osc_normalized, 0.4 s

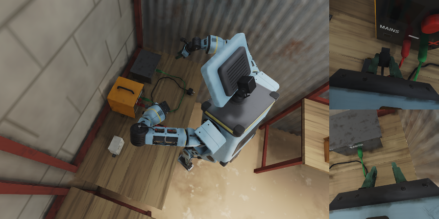R 648 -181 169, 49 28 -83, 50 -87 0, 43. L 436 313 66, 48 32 -82, 56 -83 0, 28. Base. Camera -21 640 1302, 29 -33 -90, -65 -76 7

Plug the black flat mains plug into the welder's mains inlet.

[0.000, 0.000, 0.000, 0.000, 0.000, 0.000, 0.23, 0.082, 0.030, -0.116, 0.001, -0.004, -0.064, 0.99, 0.000, 0.000, 0.000]
